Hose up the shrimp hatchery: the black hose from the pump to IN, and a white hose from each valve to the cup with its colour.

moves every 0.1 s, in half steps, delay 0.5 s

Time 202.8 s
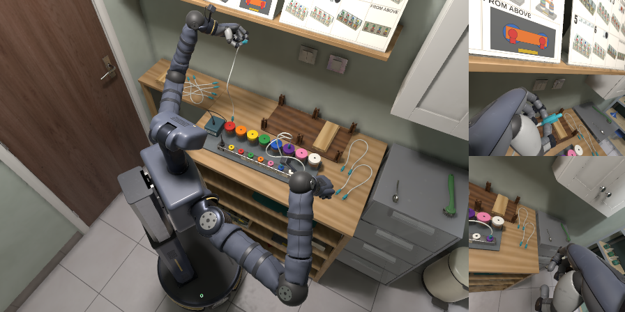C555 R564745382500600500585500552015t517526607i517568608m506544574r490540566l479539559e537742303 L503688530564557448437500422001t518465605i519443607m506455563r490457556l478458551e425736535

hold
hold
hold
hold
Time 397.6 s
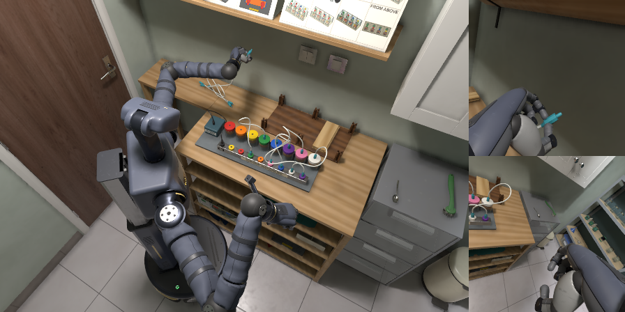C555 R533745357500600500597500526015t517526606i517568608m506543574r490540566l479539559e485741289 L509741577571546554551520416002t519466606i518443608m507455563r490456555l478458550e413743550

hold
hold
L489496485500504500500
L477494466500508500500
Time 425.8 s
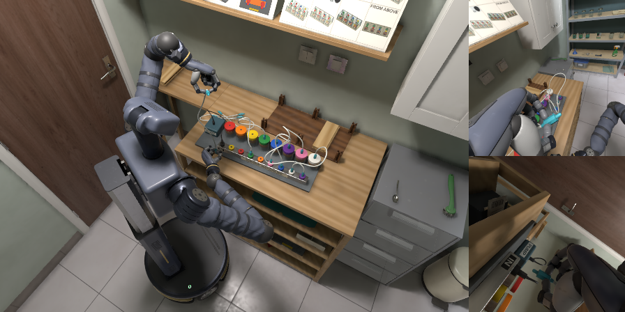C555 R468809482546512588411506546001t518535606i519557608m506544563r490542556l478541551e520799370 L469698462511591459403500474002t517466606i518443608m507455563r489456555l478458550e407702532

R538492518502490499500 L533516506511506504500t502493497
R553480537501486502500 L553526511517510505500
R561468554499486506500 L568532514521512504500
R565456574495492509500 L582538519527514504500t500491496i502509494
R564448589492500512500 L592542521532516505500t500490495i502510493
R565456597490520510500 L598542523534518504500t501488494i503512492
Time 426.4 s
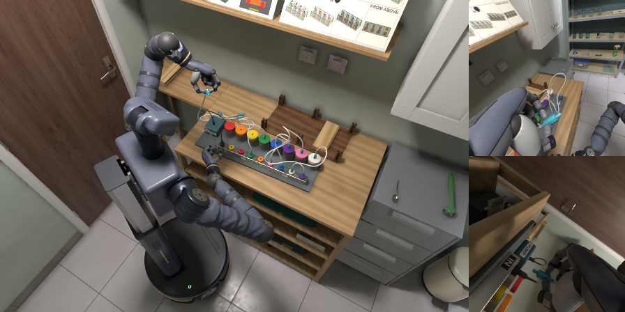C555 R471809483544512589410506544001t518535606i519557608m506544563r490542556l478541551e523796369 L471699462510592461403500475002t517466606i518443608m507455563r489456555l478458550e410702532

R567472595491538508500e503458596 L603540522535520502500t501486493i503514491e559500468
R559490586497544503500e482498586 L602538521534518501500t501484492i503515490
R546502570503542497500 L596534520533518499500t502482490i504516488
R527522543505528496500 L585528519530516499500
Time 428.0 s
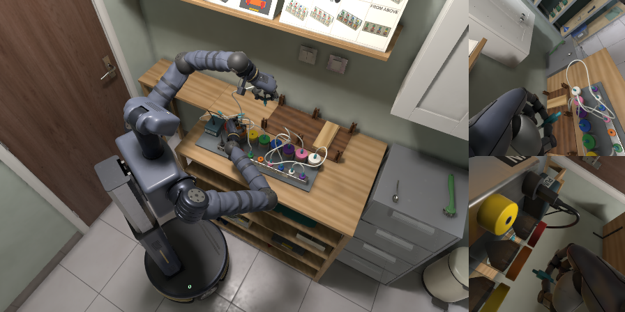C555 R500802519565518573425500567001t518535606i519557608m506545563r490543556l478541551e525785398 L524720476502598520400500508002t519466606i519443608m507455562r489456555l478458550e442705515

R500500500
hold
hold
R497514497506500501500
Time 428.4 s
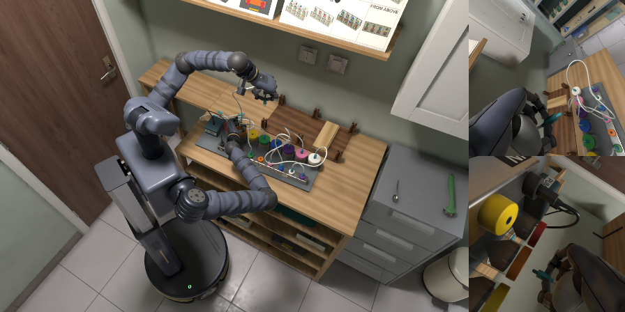C555 R500802519565518573425500567001t518535606i519557608m506545563r490543556l478541551e525785398 L524720476502598520400500508002t518466606i519443608m507455562r489456555l478458550e442705515

R496526495
R499530496503500500500
R500520497503500500500
R499512498
L500498500
hold
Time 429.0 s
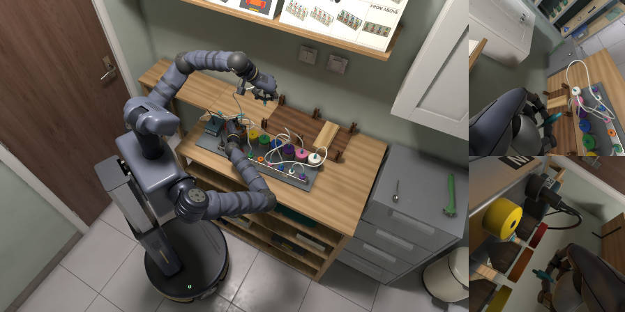C555 R500805519565517574425498567001t518535606i519557608m506545563r490543556l478541551e523789397 L524720476502598520400500508002t518466606i519443608m507455562r489456555l478458550e442705515

hold
R503510500
R504514499t504522486i505478482
R504518499t504524485i505476481
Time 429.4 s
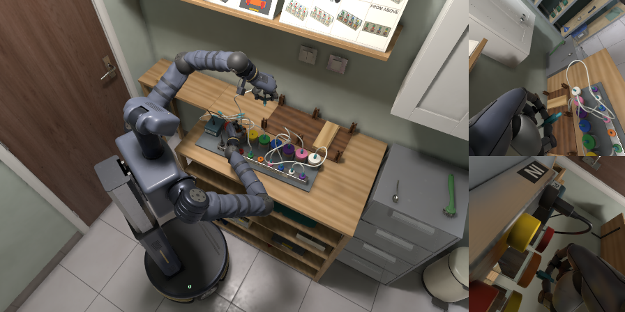C555 R500807519565516574425497566001t518535606i519557608m506545563r490543556l478541551e521792396 L523720476502598520400500508002t518466606i519443608m507455562r489456555l478458550e442705515

R506518501t504525484i506475480
R506520501
R506524501
R506528501 L503502503
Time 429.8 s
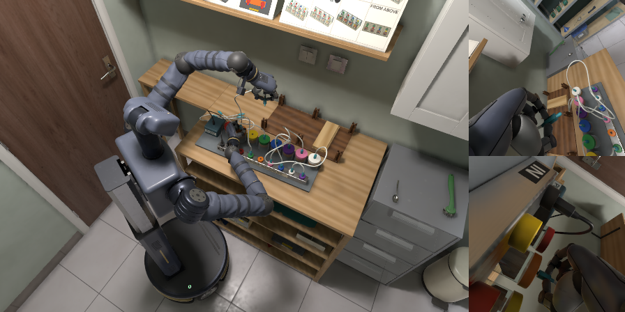C555 R500808519565515574425497566001t517536606i519557608m506545563r490543556l478541551e521793396 L523719476502598520400500508002t518466606i519443608m507455562r489456555l478458550e442705515

R507530499
R507522499
Rt505524482i506474480
hold
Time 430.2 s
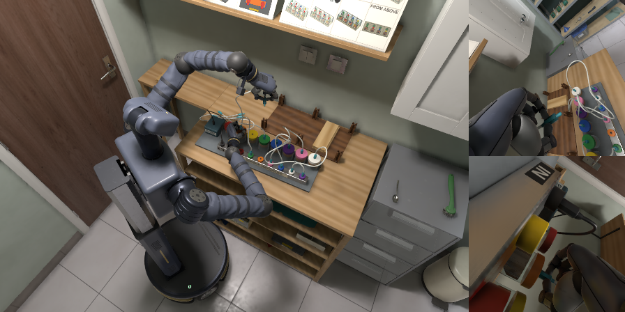C555 R500808519565515574425497566000t516536606i518558608m506545563r490543556l478541551e520794395 L523719476502598520400500508002t518466606i519443608m507455562r489456555l478458550e442705515

hold
R499504483498502501500t503513493i503485492
R490488465501500502500t500499500i500499500
R484478441504500502500t500498499i500500499
R477468421504500502500t499497499i500501498e519492444
R470464406501500502500t500492502i499508499m500499503r500499502l500499501
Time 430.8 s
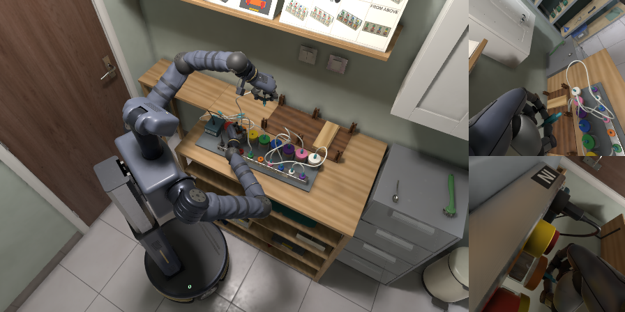C555 R500810519565515574425497566000t515537605i518558608m506545563r490543556l478541551e520795395 L523719475502598520400500508002t518466606i519443608m507455562r489456555l478458550e442705515

R467464401500500503500t501494502i499506500m500500506r500499504l500499503
R467468398500502503500t502496501m500500506r500497505
R476468394i500501500m500500506r500499506l501499506
R498478389m500499505e508480398
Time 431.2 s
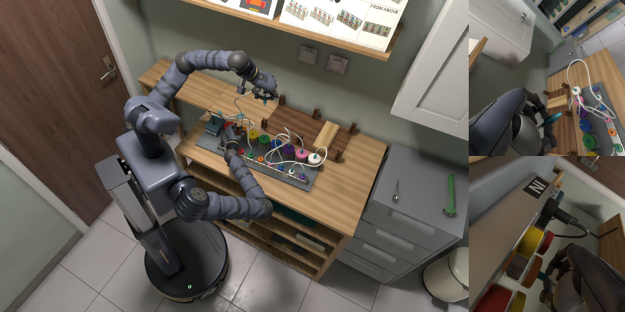C555 R498807511565516574425495566001t516536605i518558608m506545563r490543556l478541551e522795386 L524720477502598520400500508002t518466606i519443608m507455562r489456555l478458550e442705515

R521490386m500499504r500501503l500500503e503466377 L499502496503502500500
R546502391500500497500m500500502r500500502l500500502e494452359 L495514497507510499500
R563508400501498494500m500500501r500500502 L487532500510522497500
R575512411498502491500 L478552502516532495500
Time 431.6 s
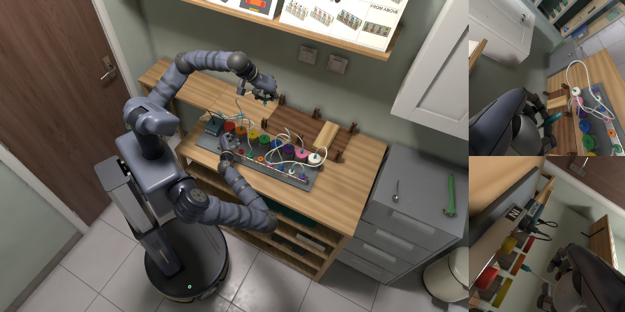C555 R491799489565517574426493567010t517529607i517565608m506545569r490540560l478540554e525793370 L524720476502598520400500508002t518466606i519443608m507455562r489456555l478458550e442705515

R581512419497508493500 L473566501519540492500e472536548
R588508424497512493500 L469578497522546490500
R590504427495516491500 L468584495524548486500t501492496i501509495m500500501
R594502432497522493500 L469592494526546481500i501508495
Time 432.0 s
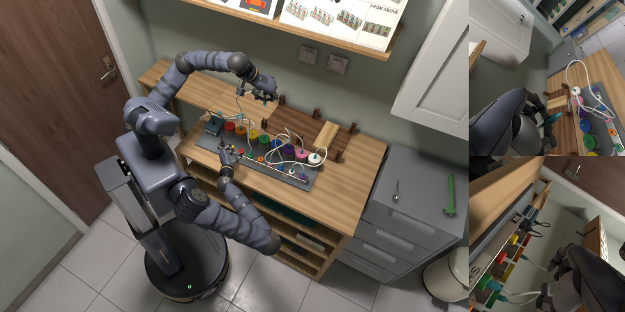C555 R497798466565515574426494566010t517529607i518565608m506544574r490541565l478540559e524783342 L523722476503597523401500513002t518466606i519443608m507455562r489456555l478458550e441706518

R598500439499528496500 L469598494526544479500
R600498442502530496500 L471604490526538474500
R600496445505532496500 L473606486524532473500e472564533
R598496447507534497500 L477606480525524470500
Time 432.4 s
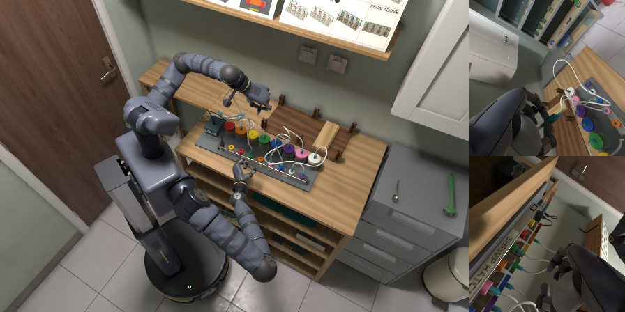C555 R517800446571513569430501572010t517529607i518565608m506544574r490541566l478540559e516770321 L517738476522591536412503547002t519466606i519443608m507455562r489456555l478458550e435716528

R596494451510534497500 L480604478525516470500
R586494457510532497500 L482606478525512467500i501509495
R572496465509528498500 L484606480525510467500t500490495i501510494
R554498474506522498500 L482606481526506466500t500488493i502512492
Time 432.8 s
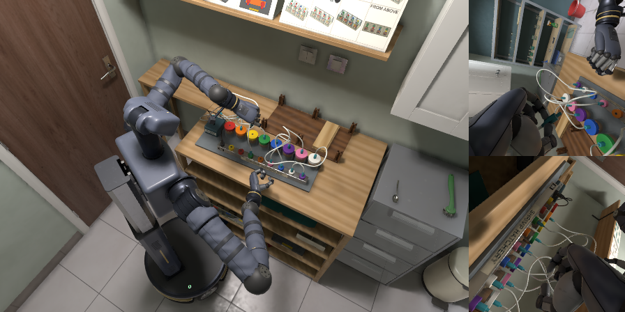C555 R539799433584510553447502585010t517529607i518565608m506544574r490541566l478540559e512762313 L512760474549576543429506570002t519466606i519443608m507455563r489456555l478458550e428730537

R539496481505516496500 L481604482529502466500t501486492i503513491e508614481
R521498491503508497500 L485604484532498469500t501488494i502512492e510608468
L497600487534492472500t501487493i501514491e517602458
R500500500 L535574495528484480500t501485492i501515490e538572449
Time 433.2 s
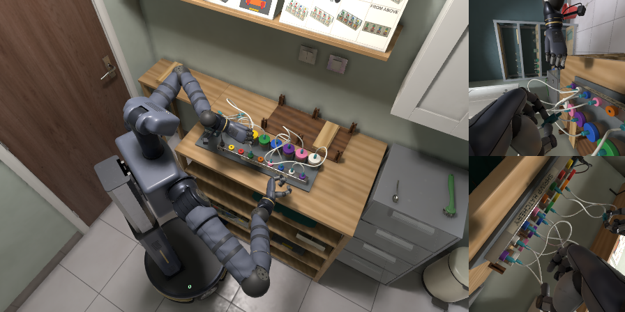C555 R556798424593506535465497594010t517529607i518565608m506544574r490541566l478540559e511760312 L509779470566557548438507578002t519466606i518443608m507455563r489456555l478458550e429750538

L570544508518478491500t502483490i501517488e551538449
L579522528509484498500e533506474
L569514547e507486502
L551506551499502498500i504516489e491478518
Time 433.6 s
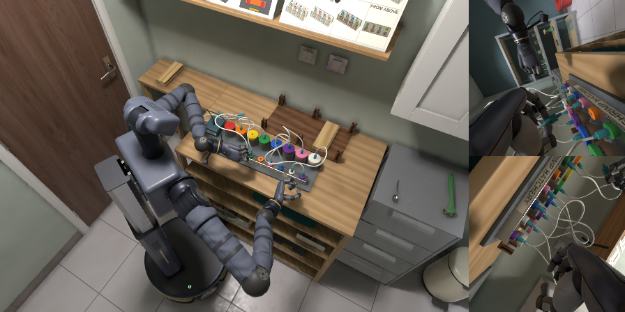C555 R563797420596504526474494596010t517529607i518565608m506544574r490541566l478540559e511761313 L506803467576526559438503579001t518465606i522443608m507455563r489456555l478458550e431773532

L534504542499504498500
L516500523
L506498508t501487493i503513492m500500499
Lt500490495i502510495
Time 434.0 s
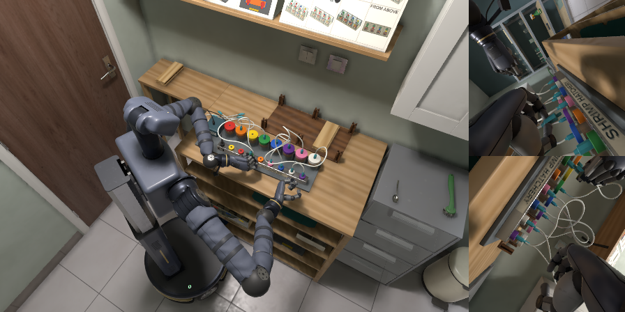C555 R564797420596504526474494596010t517529607i518565608m506544574r490541566l478540559e511761313 L521810472570518569430498572001t519465606i518443608m507455563r489456555l478458550e438777526

Lt500491496i502509496
hold
hold
hold
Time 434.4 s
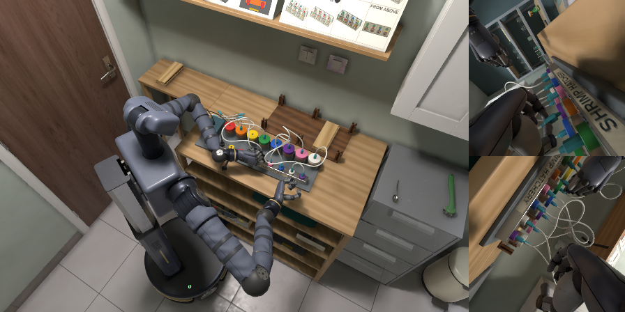C555 R563797421596504526474494596010t517529607i518565608m506544574r490541566l478540559e511761313 L525810478572518568432499573001t519465606i518443608m507455563r489456555l478458550e436775528

L500500500
hold
hold
L496510495500500497500
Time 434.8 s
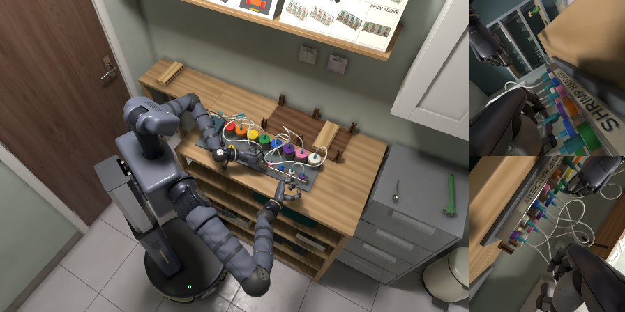C555 R563797421596504526474494596010t517529607i518565608m506544574r490541566l478540559e511761313 L525810478572518567432499573001t518466606i519443608m507455562r489456555l478458550e436775528

L494520492501500494500
L494524492
L497520497
hold
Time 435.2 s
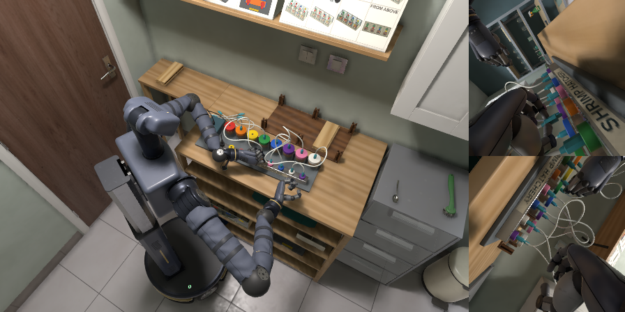C555 R563797420596504526474494596010t517529607i518565608m506544574r490541566l478540559e511761313 L525810478572518567432499573001t518466606i519443608m507455562r489456555l478458550e436775528

R500500500 L498508501t501490495i501510494m500500501
L498506501t501488494i501512493
Lt502486493i503514492
Lt502484491i503515490
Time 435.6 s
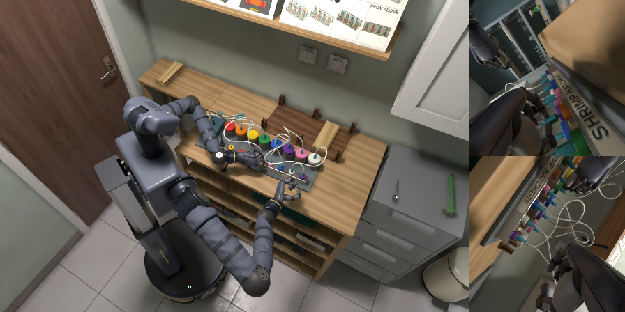C555 R563797420596504526474494596010t517529607i518565608m506544574r490541566l478540559e511761313 L525814476572515568432501573001t518465606i519443609m507455562r489456555l478458550e435779527

L500508503t503477485i505521484r500501501l501500501
L498514504t504473481i506525480
L499518506i506525479
L499518506i506526479r500500499
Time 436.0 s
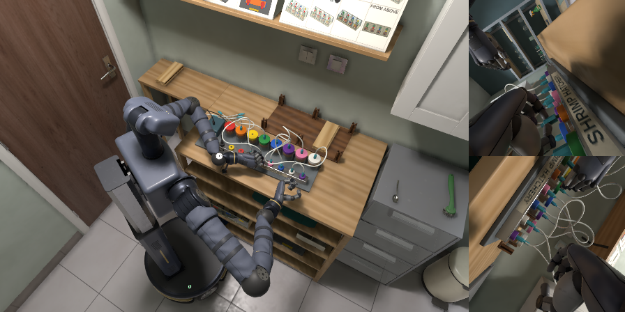C555 R563797420596504526474494596010t517529607i518565608m506544574r490541566l478540559e511761313 L525814476572515567432501573001t517466606i518443609m507455563r489456555l478458550e435779527

L499520506
L499524506
L498526507500500503500
L499528508e499504498
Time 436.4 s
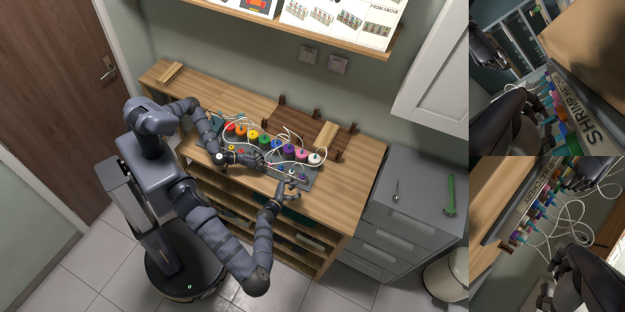C555 R563797420596504526474494596010t517529607i518565608m506544574r490541566l478540559e511761313 L525815476572515567432501573001t517464606i518443609m507455563r490457556l478458551e435779527

L499524508e500502500
Le499504498
hold
hold
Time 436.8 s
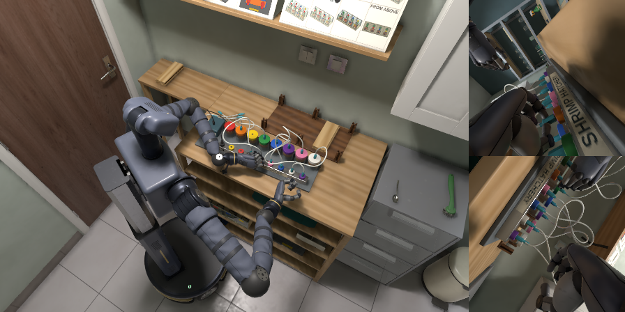C555 R563797420596504526474494596010t517529607i518565608m506544574r490541566l478540559e511761313 L525817477572515567432502573000t516464606i518442609m507455563r490457556l478458551e435781526

L498520507t506476483i506525480
L498512504501500502500t503487493i503514492
L500502503500500500500t500501500i500501500
L501494504500500503500t500502500i500499500
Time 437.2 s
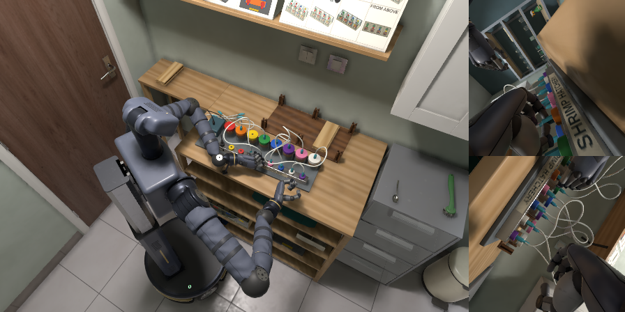C555 R563797420596504526474494596010t517529607i518565608m506544574r490541566l478540559e511761313 L525817477573515567432502573000t515463606i518442609m507455563r490457556l478458551e435780526

L502488506501500507500t500503500i500497500
L504488505t500504501i500497500
Lt500506501i499494499m500501503r500501502l500501501
Lt501503500i499496499m500501506r500501504l501503503
Lt502501500i500498499m500500506r500503505l501502505
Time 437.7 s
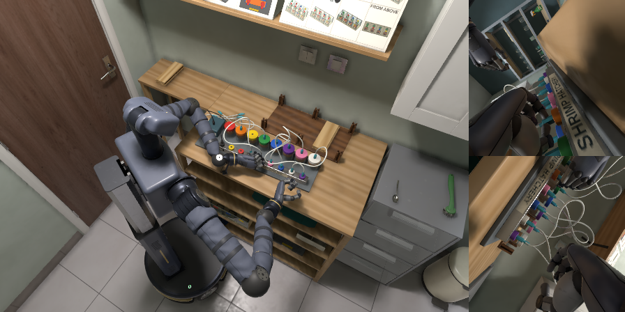C555 R563797420596504526474494596010t517529607i518565608m506544574r490541566l478540559e511761313 L525817476573516567432502573002t515465606i518441609m507455563r490457556l478458551e435780527

Lm500500506r500501506l500501503
Lt502500500m500501505l500500502
Lt501499500i500501500m500501504r500500504l500500504
Lt501495500i501505500r500500503
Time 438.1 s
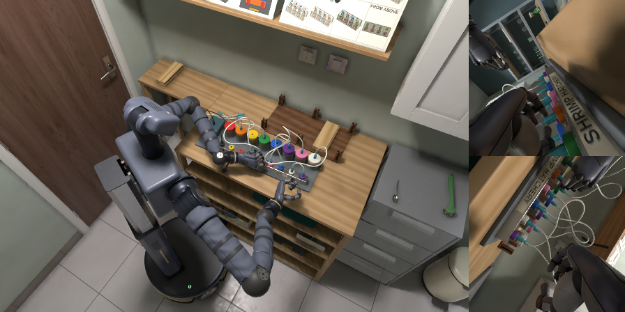C555 R563797420596504527474494596010t517529607i518565608m506544574r490541566l478540559e511761313 L525815477572517567432500573009t515470607i517436609m507456565r490458557l478459552e435778527

Li500505500
Li500506500
Lt500501500i501506500
Lt500497497i501506496r500500499
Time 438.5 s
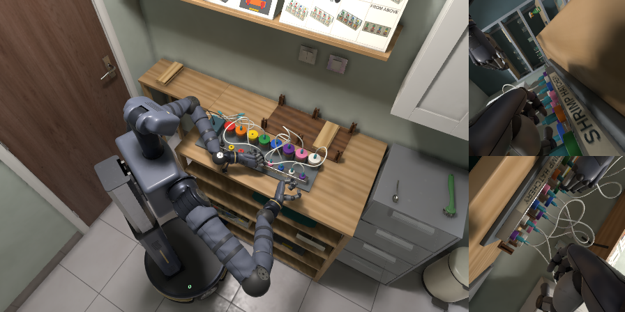C555 R563797420596504526474494596010t517529607i518565608m506544574r490541566l478540559e511761313 L525815477572517567432500573009t517470607i518435608m507457572r490460564l478461556e435778527

Lt501486491i503514489m500500497r500500497l501500498
Lt503477484i505521483
L497502500t504477485i505521484m500500497r500500497l501499497
L497508500t504476485i504523484m500500497r500500497
